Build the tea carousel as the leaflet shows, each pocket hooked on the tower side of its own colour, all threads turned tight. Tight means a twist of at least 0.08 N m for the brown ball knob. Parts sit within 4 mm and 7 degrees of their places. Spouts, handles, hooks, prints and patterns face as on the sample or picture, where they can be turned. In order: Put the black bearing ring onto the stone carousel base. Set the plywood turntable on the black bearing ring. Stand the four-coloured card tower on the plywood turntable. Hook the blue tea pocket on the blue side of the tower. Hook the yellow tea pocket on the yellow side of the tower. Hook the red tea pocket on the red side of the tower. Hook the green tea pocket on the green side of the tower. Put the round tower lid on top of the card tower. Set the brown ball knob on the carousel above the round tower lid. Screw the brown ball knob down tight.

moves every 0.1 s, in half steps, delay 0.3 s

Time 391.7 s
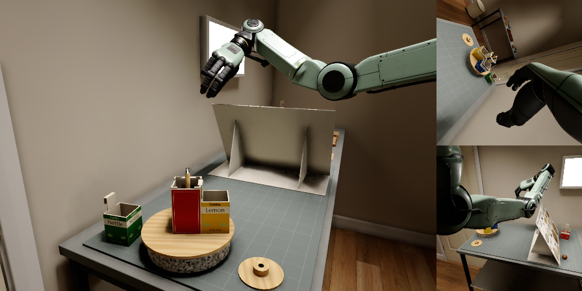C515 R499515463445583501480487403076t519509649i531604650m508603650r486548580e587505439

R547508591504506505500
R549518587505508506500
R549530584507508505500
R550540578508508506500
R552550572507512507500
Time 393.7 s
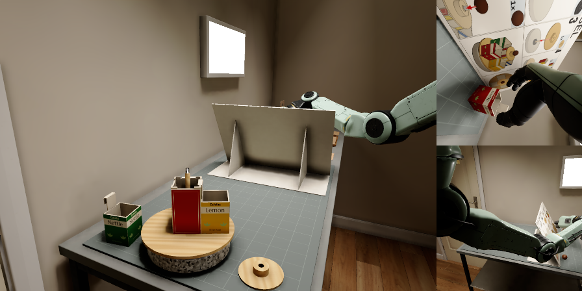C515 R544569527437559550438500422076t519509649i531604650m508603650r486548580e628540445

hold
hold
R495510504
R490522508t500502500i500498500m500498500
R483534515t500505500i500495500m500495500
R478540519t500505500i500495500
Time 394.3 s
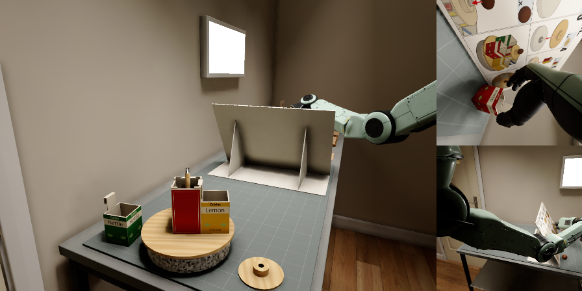C515 R544570528437559551437500422076t519509649i531604650m508603650r486548580e628540445

R481536516t500505500i500495500m500495500
R488526511t500504500i500495500m500495500
R495512504t500504500i500495500m500495500
R500502500t500504500i500495500m500495500
Rt500504500i500495500m500495500
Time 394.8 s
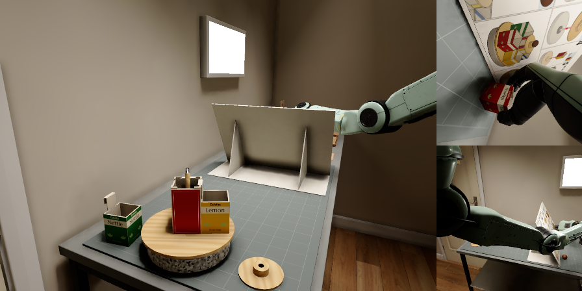C515 R539579532437559551437500422066t519513649i531598650m508598650r486548580e624532449

Rt500504500i500495500m500495500
Rt500499500i500500501m500499500
Rt500504500i500499500m500499500r500500499
Rt501509499i500498499m500498499r500500497
Rt501512499i499495499m500496499r500500496
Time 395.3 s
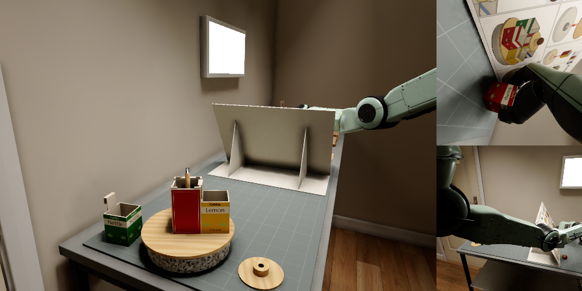C515 R539581532437559551437500422055t519517649i531591650m508591650r486548580e624530450

R500498500t501510499
R500488500t500510499i499494500m500494499r500500497
R501472498r500500497
R502450494500502500500t500510499i500494499r500500497
R504432488r500501497
R506426480500502500500r500501497
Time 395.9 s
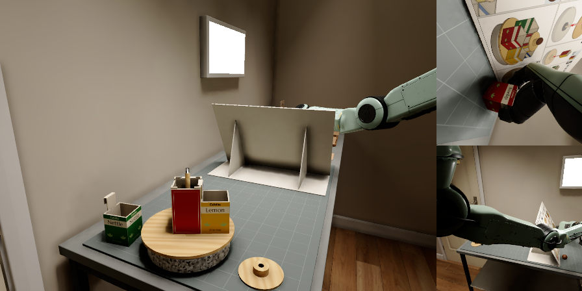C515 R539580532437559551437500422053t520519649i530591650m508591650r486548575e624530450

R508424474502504501500
R510424468502504501500r500501497
R513422460500506500500
R513420456499506502500
R513418449499508502500r500502499
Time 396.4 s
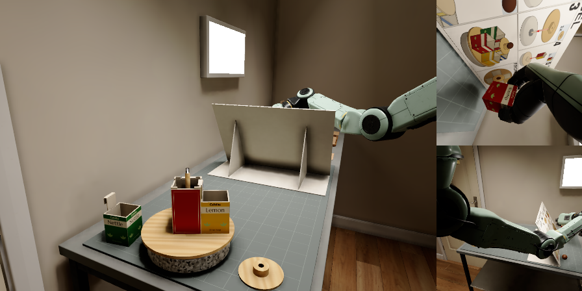C515 R540562528439559553435500424053t519519649i531591650m509591650r486549571e625538445

R514418444500508500500
R514418437502508501500
R514418434501510503500
R513420429499512502500
R511424425500512500500
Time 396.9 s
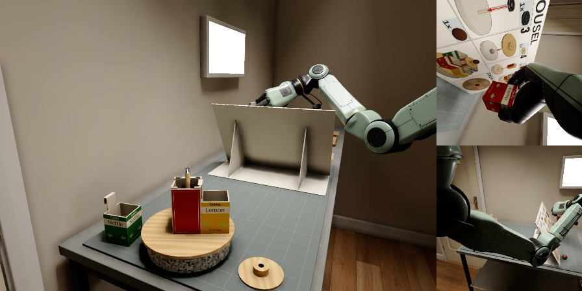C515 R545539515443558557429500429053t519519649i531591650m509591650r486551568e627546439

R505428419500514500500
R500432415500516500500
R494440411500516500500
R485450405500516500500
R474464400500518500500
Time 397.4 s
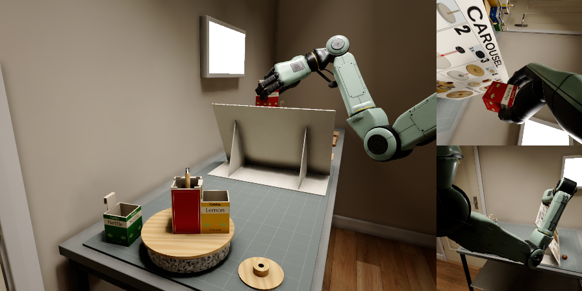C515 R549518495449557565421500438053t519519649i531591650m509591650r486552568e624549434

R465476399500518500500
R458490398500516500500
R453502402500514500500
R450510403500512500500
R449514404498510499500
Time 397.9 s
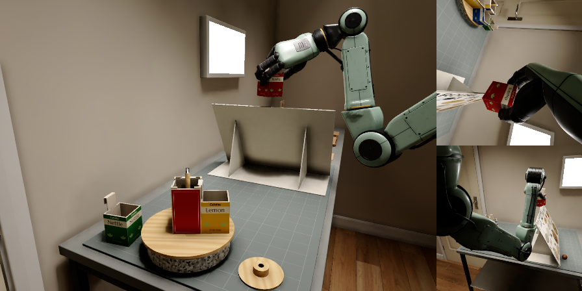C515 R545505469461557573412500453053t519519649i531591650m509591650r486552568e610550424

R448518406498508499500
R447520408500508500500
R447520408500508500500
R450522407499506502500
R451520406499506502500
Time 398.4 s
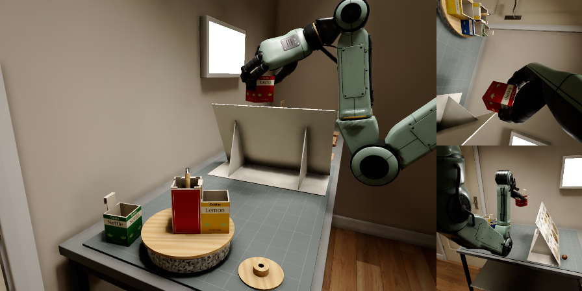C515 R531508442470557576407500463053t519519649i531591650m509591650r486552568e597554401

R452520404500508500500
R455518403500508500500
R458518403500506500500
R459518401500508500500
R459520401500508500500
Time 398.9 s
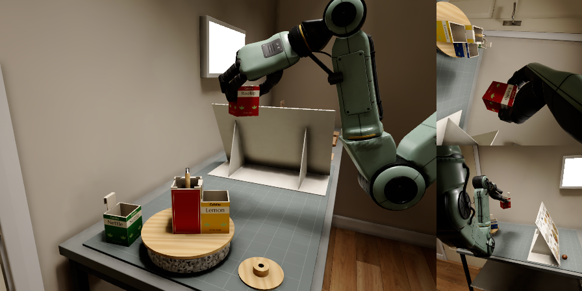C515 R518514415476558578404500471053t519519649i531591650m509591650r486552568e592556378

R459524404500508500500
R458528406499510502500
R460538407499510502500
R461546412500510500500t502511499m499494499
R460558421500510500500
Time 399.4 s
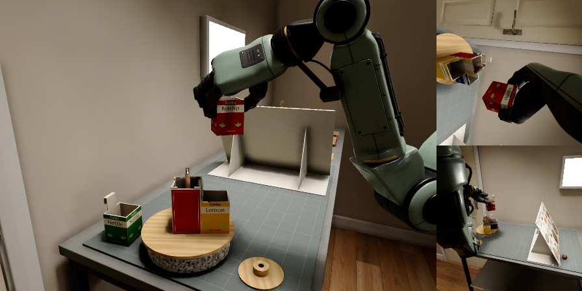C515 R506520388483558580402500479053t519519649i531591650m509591650r486552568e591555359

R457568429499510502500
R458580442499510502500
R462588457499508502500
R469594478499506502500
R474598499498506499500t500511499
